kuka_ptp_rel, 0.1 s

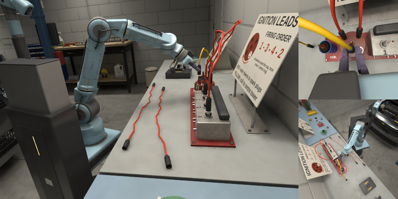R joints 75 16 26 99 -52 31 41, 375 -496 166, 27 -68 -69, -93 -37 1, 15. Torso joints 301. Base. Camera -602 -761 409, 81 46 -37, 46 -88 -9

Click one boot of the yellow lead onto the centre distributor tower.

PTP_REL {A1 0.34, A2 1.83, A3 0.46, A4 -2.34, A5 1.09, A6 0.94, A7 -1.93}
GRIP(1.3)
